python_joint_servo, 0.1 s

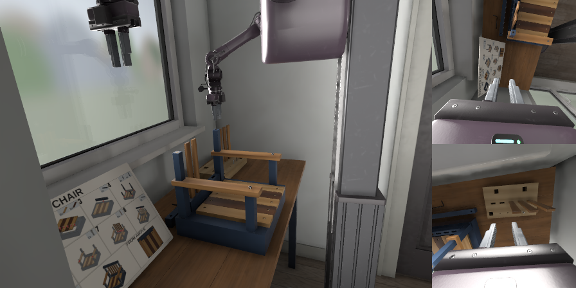R joints 94 73 -122 86 -62 3 -66, 431 -481 307, 0 0 -100, -19 -98 0, 34. L joints 137 39 -125 110 -75 32 -120, 456 189 578, 0 0 -100, -100 8 0, 22. Torso joints 948. Base. Camera 57 740 546, 29 -91 -29, -96 -28 -7
right.servo_j([1.638, 1.279, -2.121, 1.498, -1.084, 0.055, -1.155])
right.gripper.move(0.034)
left.servo_j([2.397, 0.672, -2.183, 1.919, -1.311, 0.562, -2.093])
left.gripper.move(0.022)
torso.move(0.948)
base.move(0.000, 0.000, 0.000)

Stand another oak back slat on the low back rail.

right.servo_j([1.585, 1.253, -2.130, 1.357, -1.033, 0.113, -1.247])
left.servo_j([2.398, 0.673, -2.184, 1.919, -1.312, 0.562, -2.095])
